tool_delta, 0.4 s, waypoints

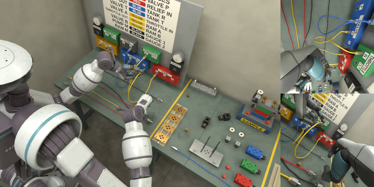R 57 1140 744, 19 94 30, 50 -35 79, 19, tips 24 31 134, 26 85 135, 9 55 92. L 15 1033 924, 99 13 8, 13 -99 -1, 1, tips 22 -42 153, 25 -72 155, 9 -56 79. Base. Camera 2067, 1 80 59, 100 -2 0

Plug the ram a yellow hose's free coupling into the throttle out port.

R500500500500500500500t500500500i500500500m500500500 L567498551500509494499t505480493i502522492m500500500 B500500500
